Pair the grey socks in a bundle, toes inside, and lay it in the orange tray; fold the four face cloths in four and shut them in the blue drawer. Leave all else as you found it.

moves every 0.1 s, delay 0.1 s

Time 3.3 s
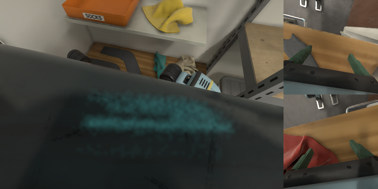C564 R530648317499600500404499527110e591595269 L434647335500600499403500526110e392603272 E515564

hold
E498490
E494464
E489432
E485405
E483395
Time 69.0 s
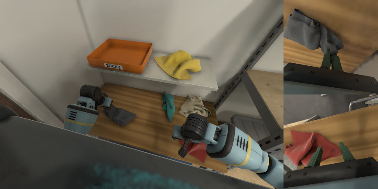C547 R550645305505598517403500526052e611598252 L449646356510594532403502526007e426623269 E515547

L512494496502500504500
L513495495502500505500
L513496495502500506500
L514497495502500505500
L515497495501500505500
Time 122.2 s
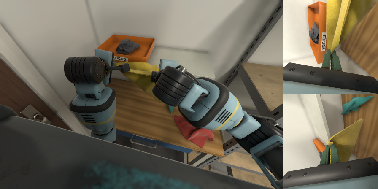C547 R519572342505551586486586450005e583581283 L468573356509551585481585451005e465616279 E515547

R487521499498500500500e493506499 L485521500498498498500e489511485
R489518499498500501500 L488519500498498498500
R492513499 L491514500
R495510499499500500500 L495509500499499499500
R498505500 L497504500
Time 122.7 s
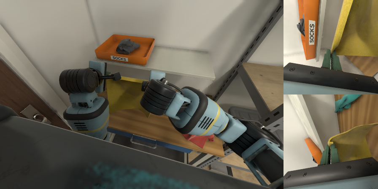C547 R513582342504553585486584448005e580585282 L461582356508553584485584448005e461620273 E515547

hold
hold
hold
hold
hold
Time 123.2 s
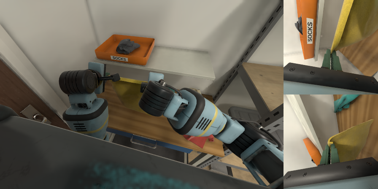C547 R512583342504554584486584447005e579585282 L461583356508554584486584447005e461620273 E515547

hold
hold
hold
hold
hold
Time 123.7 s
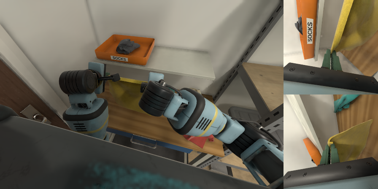C547 R513583342504554584486584447005e579585282 L461583356508554584486584447005e461620273 E515547

hold
hold
hold
hold
hold
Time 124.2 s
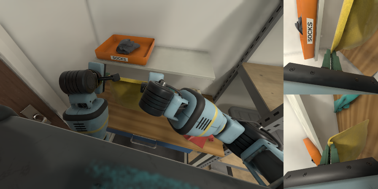C547 R513583342504554584486584447005e579585282 L461583356508554584486584447005e461620273 E515547

hold
hold
hold
hold
hold
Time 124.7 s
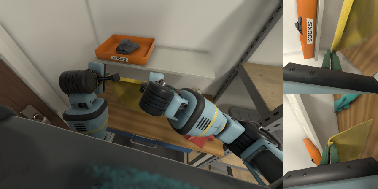C547 R513583342504554584486584447005e579585282 L461583356508554584486584447005e461620273 E515547

hold
hold
hold
hold
hold
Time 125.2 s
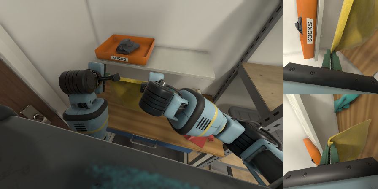C547 R513583342504554584486584447005e579585282 L461583356508554584486584447005e461620273 E515547

hold
hold
hold
hold
hold
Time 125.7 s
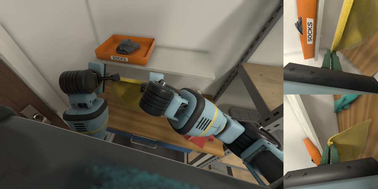C547 R513583342504554584486584447005e579585282 L461583356508554584486584447005e461620273 E515547

R500500499 L500501499
R499503497499500500500 L499503497499499500500
R498507494498500500500 L499506494498499501500
R497512490497500501500 L498512490497498502500
R496516488496500501500 L497516488497497502500e487508486
R496519490495500501500 L497519489496497503500e479509487
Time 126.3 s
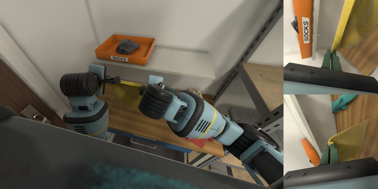C547 R512587338504557582485582444005e579588281 L460587352505557582485582444005e458623268 E515547

R497521492495500501500 L497522492495498503500e484507487
R499524496495500502500 L499524496494499502500e492505487
R500526499494500502500 L500526499494500501500
R500525500495500502500 L501525500494502500500
R501524501495500501500 L500524501494502500500
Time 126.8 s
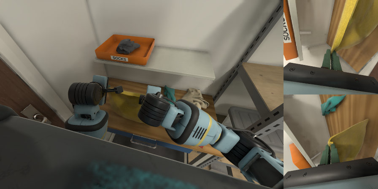C547 R510599336502565576483575436005e579594277 L459600350501564577483576437005e453626261 E515547

R502521505496499501500 L501522505495502499500
R503519510497499502500 L503519511496503498500
R504518515498499502500 L505517516496503498500
R505517519498499502500 L505516519497503498500
R506516520498498502500 L505516519497503498500
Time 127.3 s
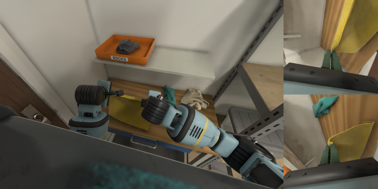C547 R512611341499569572482571432005e581596274 L461611355506570571482570431005e453625262 E515547

R506515519498498502500 L505516519497503497500
R505515518 L505515518498503497500
R504515517499499501500 L505515518498503498500
R504515517499499502500 L505515518498503498500e496498511
R505514518499499502500 L505514518498502498500e496498511
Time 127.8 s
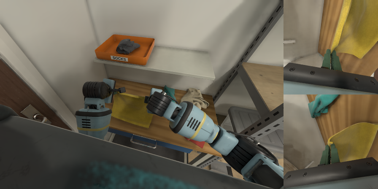C547 R515619351496571570481568429005e582596274 L464620365514573567481568429005e452624267 E515547

R506514518499499501500 L505514518498502498500
R506513518499499501500 L505513518
R505514518500499501500 L505514518499501499500
R505514518501499501500 L505514518
R506513519500499501500 L505513519
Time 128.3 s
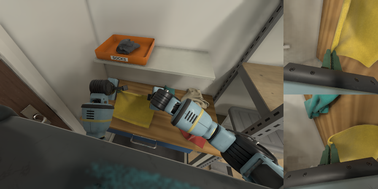C547 R517627361493572569481567428005e580596275 L466627375518574564481567428005e452622273 E515547

R506513519500499502500 L505513519
R505513519 L505513519
R505513518501498501500 L505513518
R505513518501498501500 L505513519
R506513518500499501500 L505513518
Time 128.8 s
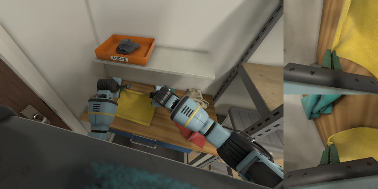C547 R520635372489571569481567428005e577594276 L469635386518574564481567428005e453619279 E515547

R505511517500499501500 L505511516
R504509514 L504509514
R503507509 L502507510
R502504506500499501500 L501504506
L501502503
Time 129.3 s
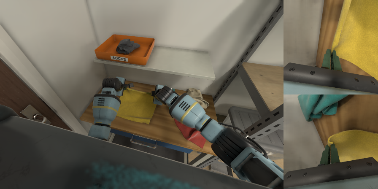C547 R522640380487571569481567428005e573593278 L471640394518574564481567428005e454616284 E515547

R500500501
L500499500500500501500
R500500500
hold
hold
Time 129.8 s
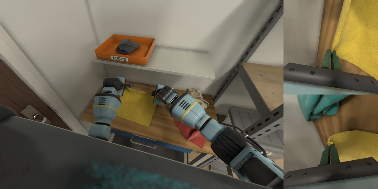C547 R522640380486571569481566428005e573592279 L471640394517574565481567428005e454616284 E515547

R499497497 L499498498499500501500
R498494494499501501500 L498494496498500502500
R497491491497501502500 L497490493497499503500
R496489488495501503500 L496489491497499504500
R494490485495501503500 L496490489497499505500
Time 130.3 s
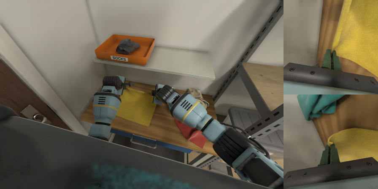C547 R521636376485573566478563425005e576593278 L470637391513577562478564426005e454616284 E515547

R493493482495501503500 L494493487496499506500
R492498480494501504500e507501497 L494497485494499506500
R492500479493501504500 L494501484493499506500
R492501479493500503500 L493502483494500506500e496503497
R492503478492501503500 L493503482494500506500e495504496
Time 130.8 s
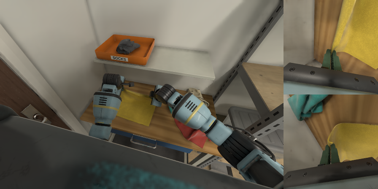C547 R517635365481579558473553419005e579594276 L467635383504584555473553420005e454617282 E515547

R492503478493501504500 L493502482494500506500
R492502480493501504500 L494502483494500505500
R492507480493501503500 L494507484493500505500
R492509481493501503500 L494509485493500506500
R493512481493501503500 L494512485494500505500
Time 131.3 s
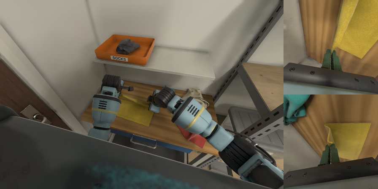C547 R513638354477585547468539414005e580598273 L463638374495589544468541414005e453619280 E515547

R493514481493501503500 L494514485494500505500
R493515482494501503500 L494515485494500505500
R493515483494500503500 L495515486494500505500
R494515484493500503500 L495516486494500504500
R495515486493501503500 L496516486493500504500
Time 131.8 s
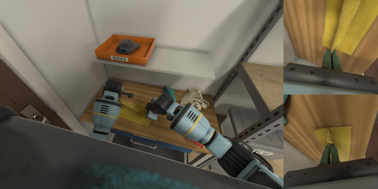C547 R509646344472589537465526410005e579602269 L460646365487593535465528411005e452621276 E515547

R495515488494501503500 L496514489494500504500
R496513490495500502500 L497513492495501503500
R497510492497500501500 L498510493
R498506495498500501500 L499506495498500501500
R500503498 L499503498
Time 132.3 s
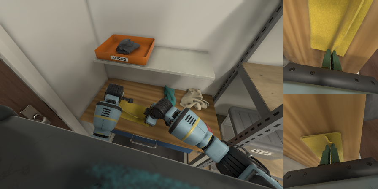C547 R507652339469590530464518408005e578604267 L459652361483595528463520409005e451622274 E515547

hold
hold
L500500500
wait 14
R499501498 L500502499
R499503497 L500503499
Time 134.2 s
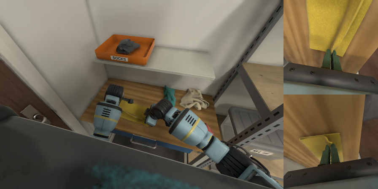C547 R507652339469590530464518408005e578605267 L459653361483595527463519409005e451622274 E515547

R499505496 L500506498499500501500
R499506495499500500500 L500507497
R499506495 L500508497499500500500
R499506495 L499507497499500500500
R499504496 L499506497
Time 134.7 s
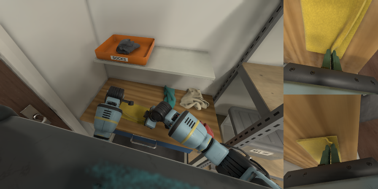C547 R506655336469591529464517408005e578606265 L458656359482595526463518409005e451622273 E515547

R499503497499500501500 L500504498
hold
hold
hold
R500499499500500499540 L499499498500500500540
R500498498500500499540 L498498496500500500540
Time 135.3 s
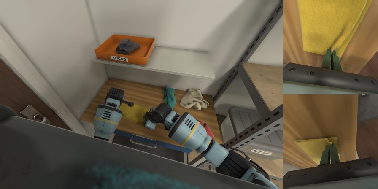C547 R506656335468591528464516408006e578607265 L458657359482595526463518409005e451623272 E515547

R499496498500500500537 L498496495499500500540
R499494498 L499494495
R500492498 L499493496e496501499
R500491497 L499491496
R501490498 L499489497
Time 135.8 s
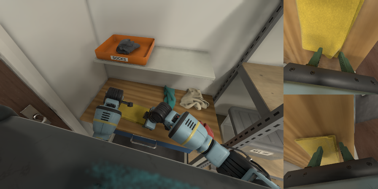C547 R506653334469591528464516408050e579606265 L457654356482595525463517409050e450623271 E515547

R502488499 L500488497
R502489499 L500489499
R501490499 L500490499
R501492499 L500492500
R501495499 L500495500
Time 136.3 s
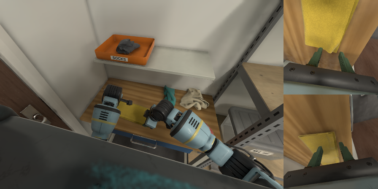C547 R507647333469591528464516408050e580605266 L457648355482595525463517409050e450623272 E515547

R500498500 L500497500
hold
hold
hold
R502498499 L497502502499502500500
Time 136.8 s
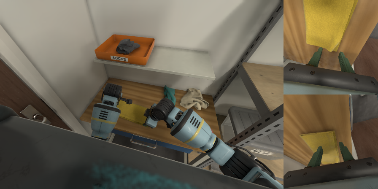C547 R507646333469591528464516408050e581605266 L457647355482595525463517409050e450623272 E515547

R505496498 L494503504498504500500
R509494498 L491504505496507500500
R512493497 L489505506495509500500
R514493496 L490506506494510500500
R516495496 L493507504494510500500
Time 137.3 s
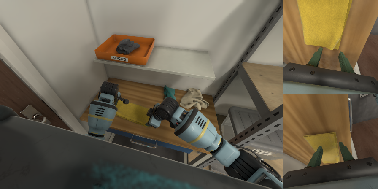C547 R512643332469591528464516408050e586604264 L453649358485597520451510413050e446621276 E515547

R517498496500501500500 L497508502496507499500
R517500496500502499500 L500508501
R517501496500502499500 L500509501500500500500
R518501496500502499500 L500509500
R518501496 L501509500
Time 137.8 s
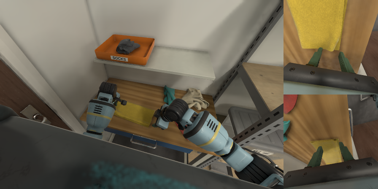C547 R522642330471591529461517409050e593605260 L452654358487598517446508416050e444621277 E515547

R518500496501502499500 L501507500
R518500495 L501505500
R518501495500502499500 L501503501
R518500496499503500500 L501501502
R518499496498503500500 L502499503
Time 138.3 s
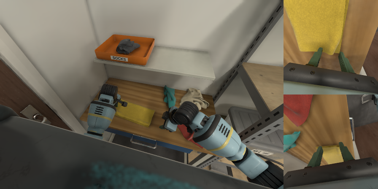C547 R532643327473591531458518411050e600604256 L453657359487598517446508416050e445621277 E515547

R518499495499503500500 L503498505
R518499495499503499500 L504497506
R517498495499503499500 L505497506
R517497496499503500500 L505497506
R518499495498504500500 L504497506
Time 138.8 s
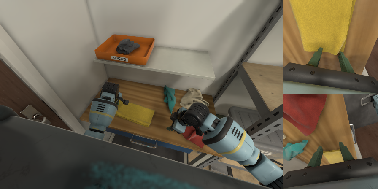C547 R542641325475592530453516413050e606603251 L455655362487598517446508416050e446620280 E515547

R518499495499504500500 L504495506
R518498495499503500500 L505494506
R517497494499503500500 L505494506
R517498493499504499500 L505493506
R517499493498504499500 L505492505
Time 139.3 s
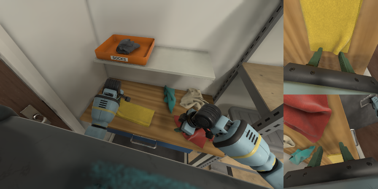C547 R551640321478593530447515416050e612601246 L457652365487598517446508416050e448618283 E515547

R517499494498504500500 L506491504501501499500
R517499493499504500500 L506491504501503498500
R516500493499504500500 L506491503501505498500
R516500494499504501500 L506491503502506497500
R515500494499504501500 L506492503502506496500
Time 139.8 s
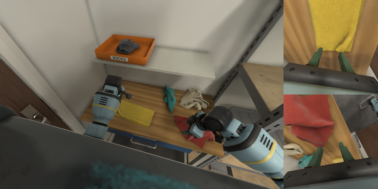C547 R561640318480593529441512421050e618600241 L461647367492598520441512420050e449617285 E515547

R513500495499503500500 L505493501501505497500
R509500496499503500500 L504495501501504498500
R506500498 L503497501
L501498500500501499500
L501499500
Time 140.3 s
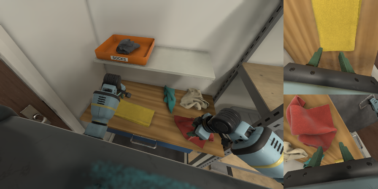C547 R565640316481594529437511423050e620598238 L463645368497597522436515424050e449617285 E515547

hold
hold
L503499499500503501497
L506498498500505501497
L509498496501508501500
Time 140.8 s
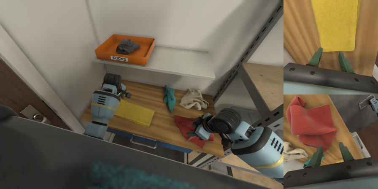C547 R565640316481594529437511423050e620598238 L464644368497597522433515427047e449617285 E515547

L512497495501511502500
L515497494501513502500e496501499
L517497494501514502500
L517498493501514503500
L518498493501514503500
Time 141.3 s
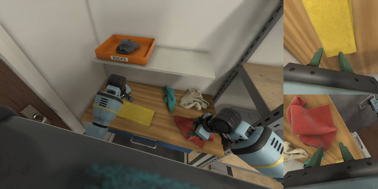C547 R565640316481594529437511423050e620598238 L472643364499597525417513446047e448617284 E515547

L518499493501514502500
L518499493501514502500
L519500493501515502500
L519500493501515502500
L519500492501514503500
